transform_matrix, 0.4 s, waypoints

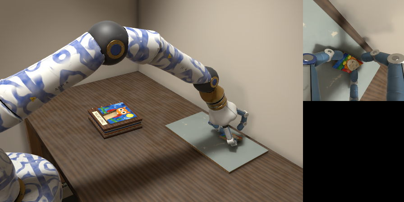R 779 -78 25, 50 -11 -86, 20 -95 24, 45, tips 0 -33 137, 23 13 134, -27 17 136. Base. Camera 67 -632 596, 50 73 -46, 83 -56 1
matrix: 0.841 0.201 0.502 0.779 0.293 -0.950 -0.110 -0.078 0.455 0.240 -0.858 0.025; gripper: 0.045; thumb: 0.000 -0.033 0.137; index: 0.023 0.013 0.134; middle: -0.027 0.017 0.136
base: 0.000 0.000 0.000

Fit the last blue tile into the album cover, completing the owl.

matrix: 0.839 0.209 0.502 0.732 0.300 -0.948 -0.106 -0.065 0.453 0.239 -0.859 0.025; gripper: 0.029; thumb: 0.000 -0.027 0.132; index: 0.022 0.012 0.130; middle: -0.023 0.012 0.131
